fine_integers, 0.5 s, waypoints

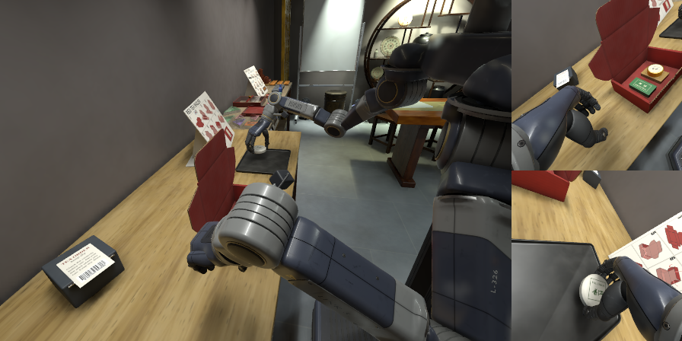R 565 -418 854, 0 0 -100, 70 71 0, 65, tips 15 7 124, 21 86 125, 4 87 125, -13 82 122, -27 83 109. L 462 305 953, -8 -24 -97, -94 33 0, 38, tips 15 -20 124, 21 -73 125, 4 -74 126, -13 -74 122, -27 -76 109. Base. Camera 334 584 1317, 21 -84 -49, -97 -22 -4
56463,-41798,85422,-11885,-29076,35,6527,1517,663,12440,2148,8636,12520,354,8745,12546,-1272,8177,12187,-2730,8294,10941,46244,30460,95254,16872,-23886,2215,3815,1520,-2038,12405,2058,-7332,12532,409,-7374,12553,-1279,-7427,12180,-2711,-7569,10930,0,0,0

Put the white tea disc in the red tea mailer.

54831,-33798,91662,-10195,-29753,55,5067,1598,2204,12410,2107,7709,12507,373,8185,12512,-1261,8038,12181,-2740,8296,10940,46218,30473,95267,16870,-23882,2226,3810,1535,-2032,12402,2055,-7352,12534,413,-7366,12478,-1280,-7345,12178,-2718,-7558,10932,0,0,-1
